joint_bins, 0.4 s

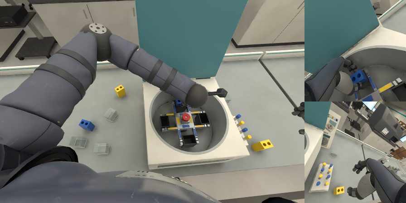R joints 119 110 -112 135 65 -71 38, 378 -422 276, -1 0 -100, 99 -16 -1, 50, tips 15 14 124, 24 79 125, 6 79 125, -10 40 66, -21 39 60. L joints 88 3 -110 104 50 -91 126, 462 -52 153, 1 -2 -100, -95 -30 -1, 27, tips 15 -25 124, 23 -67 125, 6 -67 126, -10 -43 56, -22 -41 51. Torso joints 749. Base. Camera 117 14 665, 51 11 -85, 21 -98 0

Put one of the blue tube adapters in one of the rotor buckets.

128 128 128 128 128 128 128 134 128 128 128 128 128 128 128 128 128 128 128 128 128 128 128 124 127 125 125 124 130 129 33 128 128 128 128 128 128 128 128 128 128 128 128 128 128 128 128 128 128 128
